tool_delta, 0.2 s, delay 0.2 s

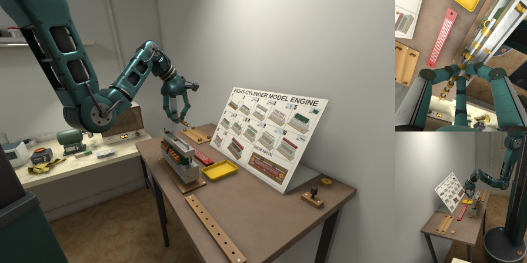R -91 200 657, 0 100 0, -87 0 -49, 14, tips 0 -13 153, 14 8 151, -14 8 151. Base. Camera 395, -3 37 93, 100 7 0

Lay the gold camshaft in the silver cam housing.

R548539516500500500486t500508497i495498498m503498499 B500500500
